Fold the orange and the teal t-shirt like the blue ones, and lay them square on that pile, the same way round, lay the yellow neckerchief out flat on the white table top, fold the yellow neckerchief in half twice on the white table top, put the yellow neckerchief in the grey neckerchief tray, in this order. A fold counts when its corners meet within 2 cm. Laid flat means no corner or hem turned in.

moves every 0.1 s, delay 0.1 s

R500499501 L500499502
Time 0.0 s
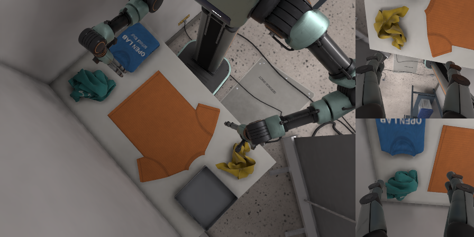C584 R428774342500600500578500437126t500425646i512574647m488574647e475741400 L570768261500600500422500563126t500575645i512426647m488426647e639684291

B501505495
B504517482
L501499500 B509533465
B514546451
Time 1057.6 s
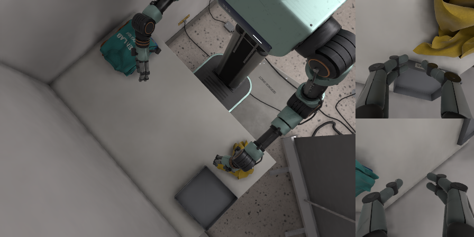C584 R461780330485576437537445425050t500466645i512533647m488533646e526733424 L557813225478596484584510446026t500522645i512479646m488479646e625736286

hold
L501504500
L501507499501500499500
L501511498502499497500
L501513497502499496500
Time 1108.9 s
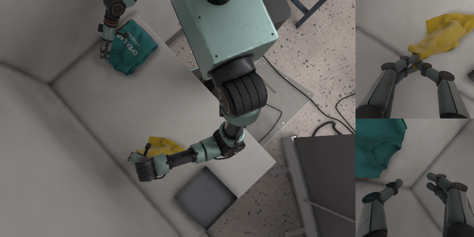C584 R420780357464576446509445417050t500466645i512533647m488533646e514732425 L460779236473596511588529462000t500509644i512499645m488497643e553734253

L497471504503504509500
L497472505504504510500
L496472505504504510500
L496472505503504510500
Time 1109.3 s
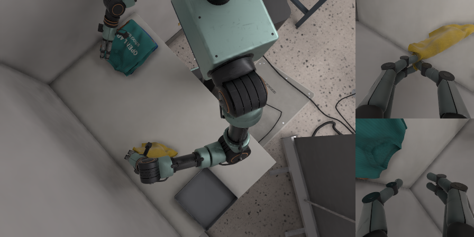C584 R420780357464576446509445417050t500466645i512533647m488533646e514732425 L457768239462591517581541458000t500509644i512499645m488497643e557732247

L495472505503504510500
L496472505503504510500
L496472505503504509500
L496473504503504509500
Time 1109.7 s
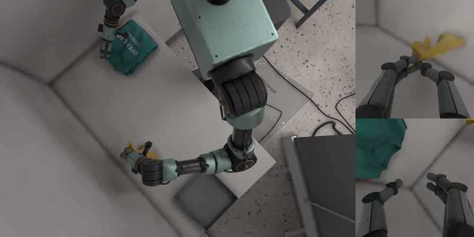C584 R420780357464576446509445417050t500466645i512533647m488533646e514732425 L454755242451584523572553456000t500509644i512499645m488497643e561727240

L496473504502505510500
L497473504501505510500
L497474504500505510500
L496474504499505510500
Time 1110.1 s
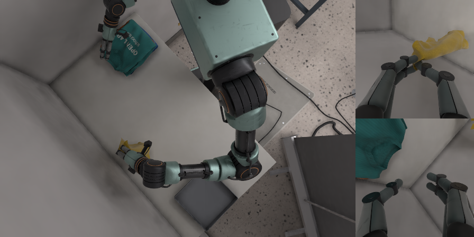C584 R420780357464576446509445417050t500466645i512533647m488533646e514732425 L451744244443577528561563452000t500509644i512499645m488497643e563722233

L496475504499505510500
L496474505499506510500
L496475504499506509500
L495475504499506509500
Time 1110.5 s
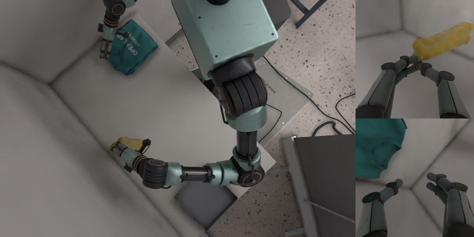C584 R420780357464576446509445417050t500466645i512533647m488533646e514732426 L447733248435569532548569447000t500509644i512499645m488497643e564718229

L494475504499505510500
L494474505499505510500
L495475505500505510500
L494474505500506510500
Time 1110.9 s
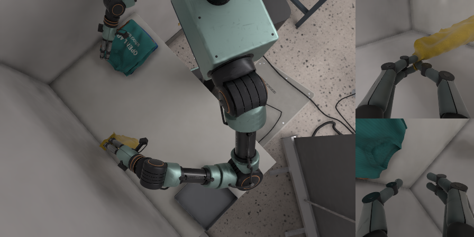C584 R420780357464576446509445417050t500466645i512533647m488533646e514732426 L443722251429561536535574443000t500509644i512499645m488497643e562717226

L494475505499506510500
L493475505499505510500
L493476505499505510500
L492476506500505510500
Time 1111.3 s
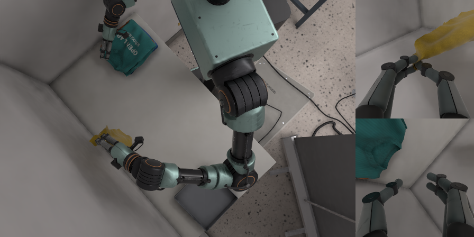C584 R420780357464576446509445417050t500466645i512533647m488533646e514732426 L439712254425552541520577439000t500509644i512499645m488497643e558717226

L492476506500506510500
L492476506499505509500
L494480504499504508500
L496484503500504507500
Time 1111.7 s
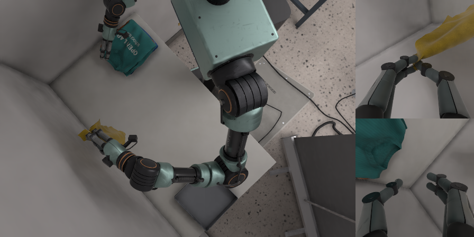C584 R420780357464576446509445417050t500466645i512533647m488533646e514732426 L434701258422542546505578438000t500509644i512499645m488497643e550719228

L499490501500503505500
L501494499
L502497498
hold
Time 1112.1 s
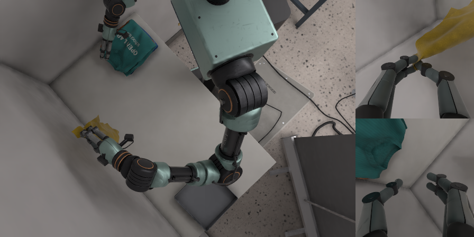C584 R420780357464576446509445417050t500466645i512533647m488533646e514732426 L432697259422538549499578437000t500509644i512499645m488497643e546721229

hold
hold
L504501497
hold
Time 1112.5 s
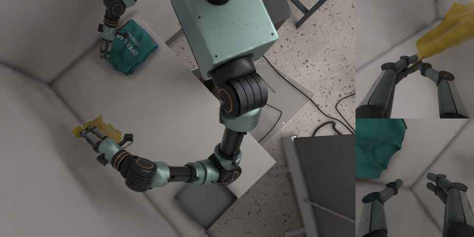C584 R420780357464576446509445417050t500466645i512533647m488533646e514732426 L432697259422538549499578437000t500509644i512499645m488497643e545721229

hold
hold
hold
hold
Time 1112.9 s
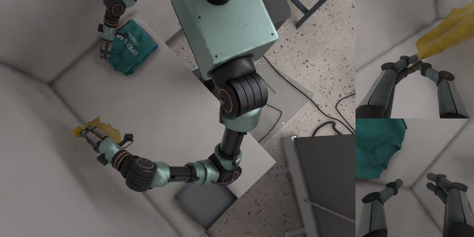C584 R420780357464576446509445417050t500466645i512533647m488533646e514732426 L432697259422538549499578437000t500509644i512499645m488497643e545721230

hold
hold
hold
hold
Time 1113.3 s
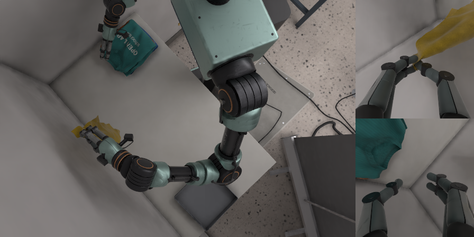C584 R420780357464576446509445417050t500466645i512533647m488533646e514732426 L432697259422538549499578437000t500509644i512499645m488497643e545721230

hold
hold
hold
hold
B495501507
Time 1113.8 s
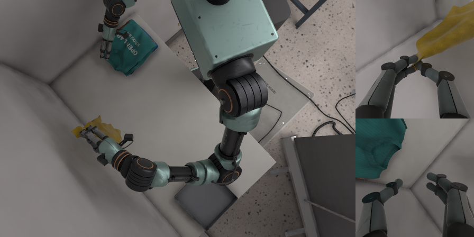C584 R420780357464576446509445417050t500466645i512533647m488533646e514732426 L432697259422538549499578437000t500509644i512499645m488497643e545721230

B483502521
B468503539
B456504554
B447505564
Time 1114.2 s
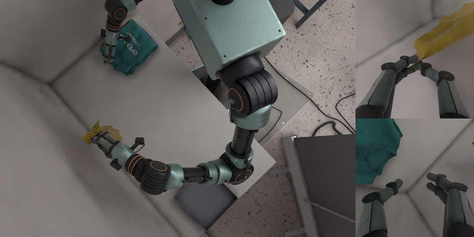C584 R426781349469576443514445418050t500466645i512533647m488533646e515731426 L444698253419539543504578438000t500509644i512499645m488497643e558721231

L511499497 B442505570
B443504570
B450503562
B459503551
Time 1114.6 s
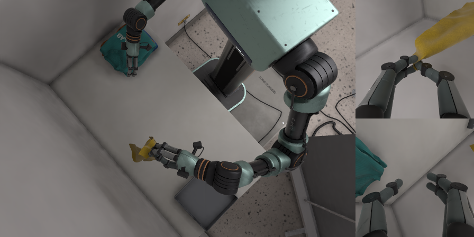C584 R452779335479576438531445422050t500466645i512533647m488533646e522731426 L489697244411538527515578439000t500509644i512499645m488497643e601721243

B471502536
L498504494 B485500519
L500506489
hold
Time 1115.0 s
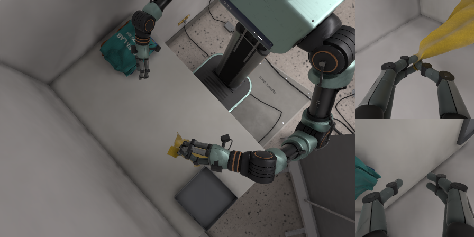C584 R461780333485576436537444426050t500466645i512533647m488533646e525733424 L507696246409538518521578440000t500509644i512499645m488497643e622721255

hold
hold
hold
hold
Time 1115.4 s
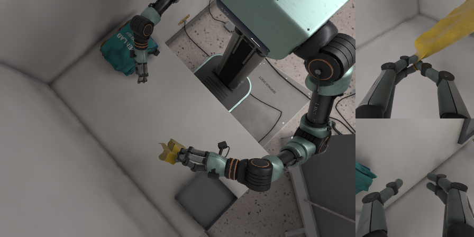C584 R460780329485576437537445425050t500466645i512533647m488533646e525733423 L505697241410538518521578441000t500509644i512499645m488497643e622720254

hold
L504503497
hold
L504503497
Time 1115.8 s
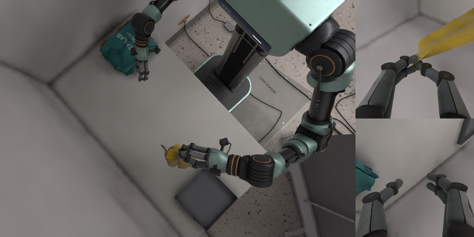C584 R461780330485576437537445425050t500466645i512533647m488533646e525733423 L505697243409538518521578441000t500509644i512499645m488497643e623720254

R502500499 L504502498
hold
hold
hold
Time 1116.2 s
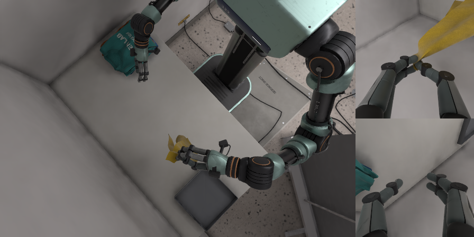C584 R460780330485576437537445425050t500466645i512533647m488533646e525733424 L505697242409538518521578441000t500509644i512499645m488497643e622720254

hold
hold
hold
hold
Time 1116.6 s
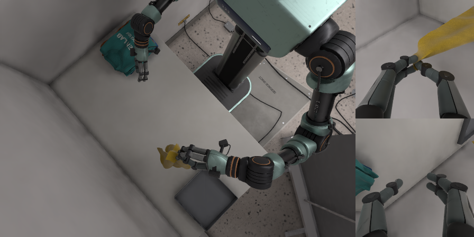C584 R460780330485576437537445425050t500466645i512533647m488533646e525733423 L505697242409538518521578441000t500509644i512499645m488497643e622720254

hold
hold
hold
hold
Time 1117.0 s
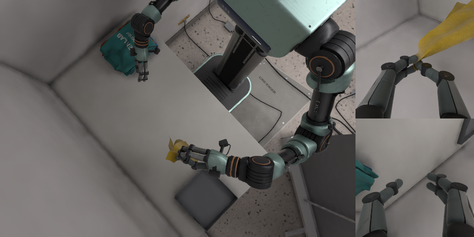C584 R460780330485576437537445425050t500466645i512533647m488533646e525733424 L505697242409538518521578441000t500509644i512499645m488497643e622720254

hold
hold
hold
hold
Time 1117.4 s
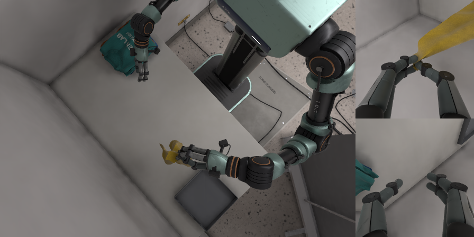C584 R460780330485576437537445425050t500466645i512533647m488533646e525733423 L505697242409538518521578441000t500509644i512499645m488497643e622720254

hold
hold
hold
hold
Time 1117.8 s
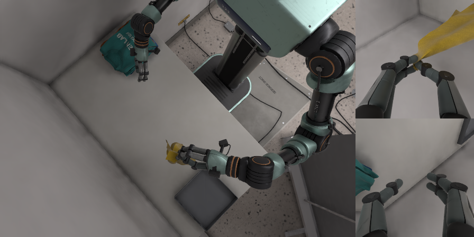C584 R460780330485576437537445425050t500466645i512533647m488533646e525733423 L505697242409538518521578441000t500509644i512499645m488497643e622720254

hold
hold
hold
hold
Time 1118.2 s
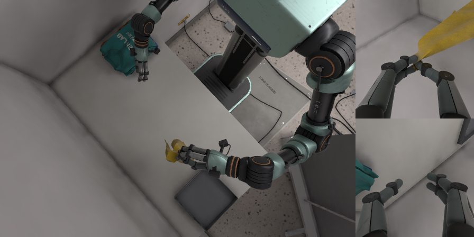C584 R460780330485576437537445425050t500466645i512533647m488533646e525733423 L505697242409538518521578441000t500509644i512499645m488497643e622720254

hold
hold
hold
hold
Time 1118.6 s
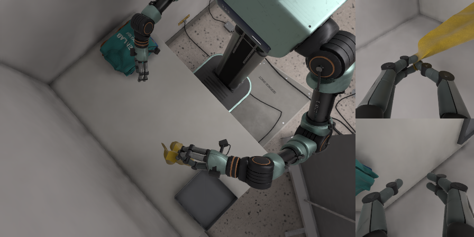C584 R460780330485576437537445425050t500466645i512533647m488533646e525733423 L505697242409538518521578441000t500509644i512499645m488497643e622720254

hold
hold
hold
hold
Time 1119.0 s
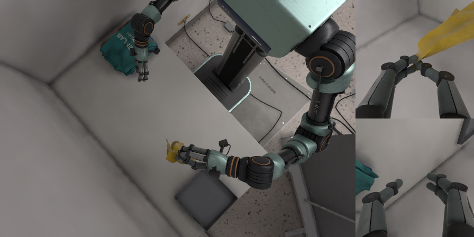C584 R460780330485576437537445425050t500466645i512533647m488533646e525733423 L505697242409538518521578441000t500509644i512499645m488497643e622720254

hold
hold
hold
hold
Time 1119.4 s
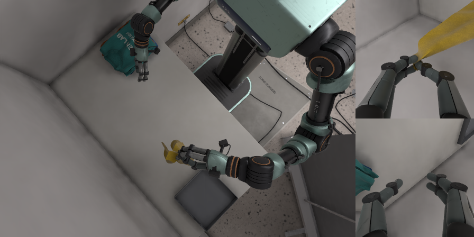C584 R460780330485576437537445425050t500466645i512533647m488533646e525733423 L505697242409538518521578441000t500509644i512499645m488497643e622720254

hold
hold
hold
hold
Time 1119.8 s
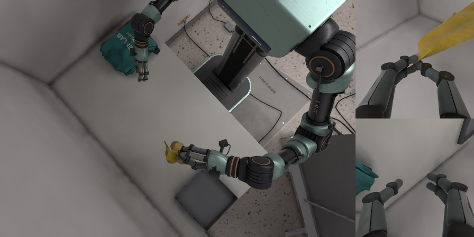C584 R460780330485576437537445425050t500466645i512533647m488533646e525733423 L505697242409538518521578441000t500509644i512499645m488497643e622720254

hold
hold
R502500498500500499500t500505500i500495500m500495500
R502500498500500498500 L504502500
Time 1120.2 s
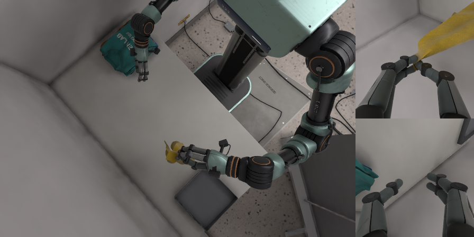C584 R460780330485576437537445425050t500466645i512533647m488533646e525733423 L505697242409538518521578441000t500509644i512499645m488497643e622720254

R502499497500501497500t500505500i500495500 L503502501
R503498496499501495500t500504499 L502501502500501500500
R503497495499501492500t500511497i500492498m500492498 L502501503
R503496495499501490500t500504499i500497499m500497499 L501501503500502500500
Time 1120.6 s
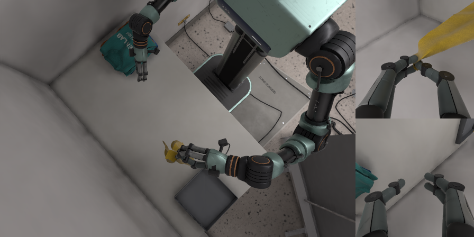C584 R461779329489576436532442425039t500472645i512528647m488528646e523733423 L505697243410538519521578441000t500509644i512499645m488497643e621721254

R502495493498501488500t500498501i500501500m500500501 L500501504
R502494492498501486500i500503501m500503501 L500501505500502501500
R502493492498501485500t500496501 L500501505500502501500
R503494492498501486500 L500502505500503500500
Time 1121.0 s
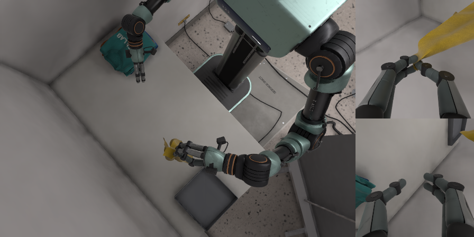C584 R461776327502576435520436426037t500473645i512526646m488526647e517733421 L503697245410538521519578441000t500509644i512499645m488497643e618723256

R503494492498502486500 L499501505
R503494492498502485500 L499501506500502500500
R503494492498501485500 L500501505500502500500
R502494492498501485500 L500501505500502500500
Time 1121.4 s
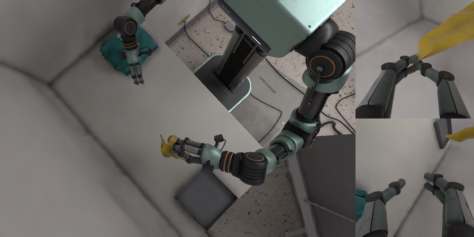C584 R461774324516572433504431427038t500472645i512527646m488527646e510733419 L501697248411538523518578440000t500509644i512499645m488497643e613725258

R502494492498501486500 L499501505499502500500
R503494492498502485500 L499501505499502501500
R503495492498502485500 L499501505500502501500
R503494492498501485500 L500502505500502500500
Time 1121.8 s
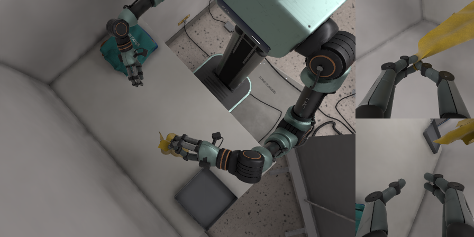C584 R462771321529565430487430430038t500472645i512527646m488527646e505733415 L499697250411538525516578439000t500509644i512499645m488497643e609727260

R503494492498501486500 L499502505500502500500
R503494492498502486500 L499501505500502500500
R503495492498502485500 L499501505500502500500
R503495493498501485500 L499501505500503500500
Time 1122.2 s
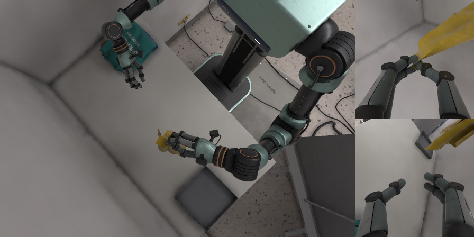C584 R462768318540556427471433432038t500472645i512527646m488527646e501733411 L497697253412538528515578439000t500509644i512499645m488497643e604728262

R503494493498501485500 L499501504
R503494492498502486500 L499501504500502501500
R503495492498502486500 L499501504500502501500
R503495493498502486500 L499501505500502500500
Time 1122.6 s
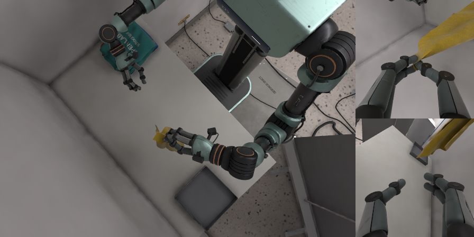C584 R463765315549544425455439435038t500472645i512527646m488527646e499733407 L495696256413538531513578439000t500509644i512499645m488497643e600729265

R503494493498501485500 L499501505499502500500
R504494493498501485500 L499501505
R503494492498502485500 L499501504500502500500
R503495493498502486500 L499501504500502500500
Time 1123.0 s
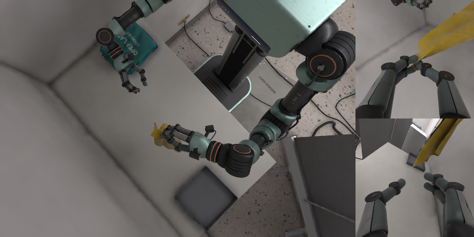C584 R463762312555531423442448438038t500472645i512527646m488527646e497733402 L493696259414538532511578438000t500509644i512499645m488497643e596730267

R503494493498501486500 L499501504500502500500
R504494493498501485500 L499501505500502501500
R504495493498502485500 L499501504500502501500
R504495492498502485500 L499501505500502500500
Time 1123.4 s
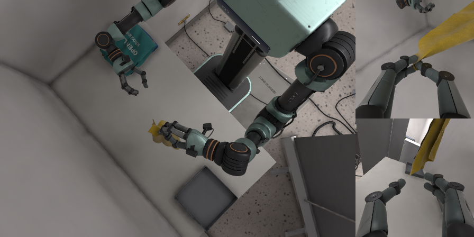C584 R464759309559517421431460440038t500472645i512527646m488527646e496733398 L492696261414538535509578438000t500509644i512499645m488497643e592731270

R504495492498502486500 L498501504500502500500
R504494493498501486500 L498501504
R503494493499501485500 L498501504500502500500
R504494493499502486500 L499501505
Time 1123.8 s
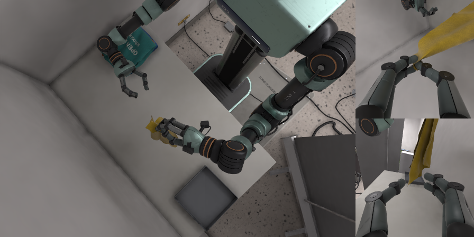C584 R464757306559502419422474443038t500472645i512527646m488527646e496733395 L490696264415538537508578438000t500509644i512499645m488497643e588731273

R504495493498502486500 L498501504499502501500
R504495493498502486500 L499501504500502501500
R504495494498501487500 L499501503500502500500
R504496494498501489500 L499501503
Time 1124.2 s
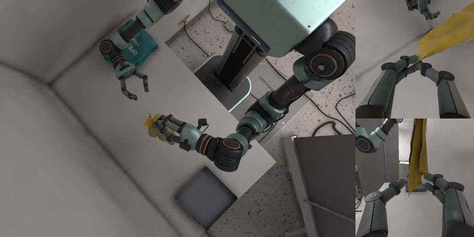C584 R465754303555488418417489446038t500472645i512527646m488527646e497734392 L488696267417538540506578438000t500509644i512499645m488497643e584731276

R504497495499501491500 L500501502
R503497496500501493500 L501501501500501501500
R503498498500501495500
hold
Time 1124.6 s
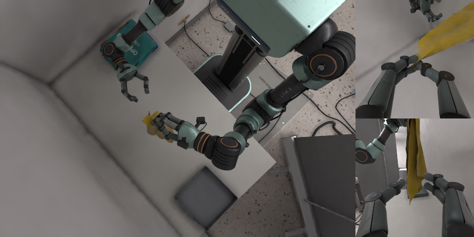C584 R465752302552480417415499447038t500472645i512527646m488527646e498734390 L487696268417538541505578438000t500509644i512499645m488497643e581731278

R503500499500500499500 L503501498
hold
hold
hold
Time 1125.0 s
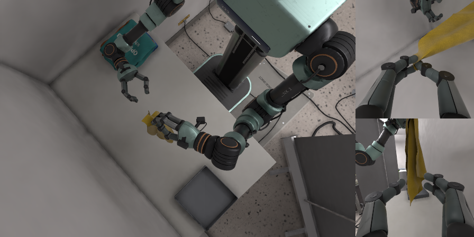C584 R465752301552479417415500447038t500472645i512527646m488527646e499734389 L487696268417538541505578438000t500509644i512499645m488497643e581731278

hold
hold
R503499502
hold
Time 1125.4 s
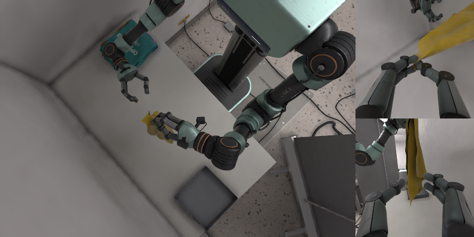C584 R465752301552479417415500447038t500472645i512527646m488527646e499734389 L487696268417538541505578438000t500509644i512499645m488497643e581731278

hold
hold
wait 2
R503500498t500505500i500495500m500495500
R503500497
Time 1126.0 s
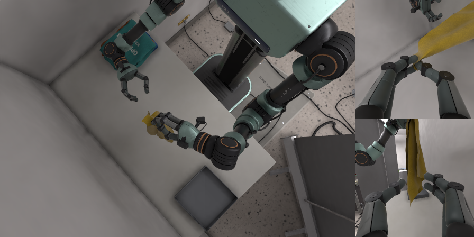C584 R465752302552479417415500447038t500472645i512527646m488527646e499734390 L487696268417538541505578438000t500509644i512499645m488497643e581731278

R504499494499501500500t500501500i500499500m500499500
R505499491t500507498i500494499m500495499
R507499487499502500500t500501500i500499500m500499500
R508498484499503499500t500507498i500494499m500494499
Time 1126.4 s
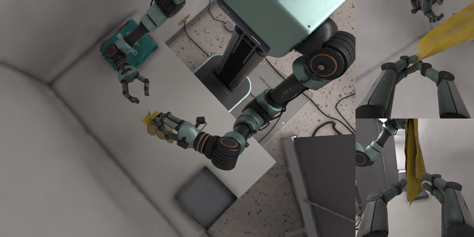C584 R466752299551478417415500448028t500477645i512522646m488523646e499735389 L487696268417538541505578438000t500509644i512499645m488497643e581731278

R509498483499503499500t500511496i500491497m500491497
R509498483499502499500t500498501i500501501m500501501
R508498484499502500500i500504501m500503501
R509498484499502500500i500506502 L502501498
